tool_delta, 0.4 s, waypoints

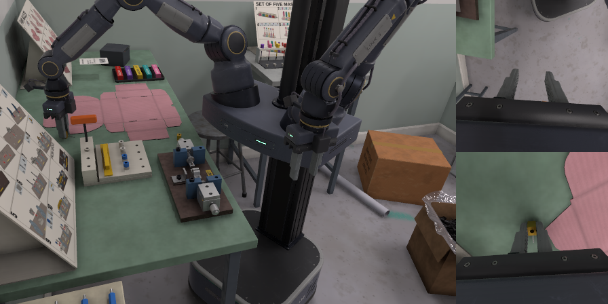R -478 613 1057, -1 100 0, 8 0 100, 13. L 213 487 728, 0 100 0, 91 0 42, 44. Base. Camera 633, 4 52 85, 100 -7 0

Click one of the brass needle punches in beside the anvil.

R467485401501500472487 L500500500500500500500
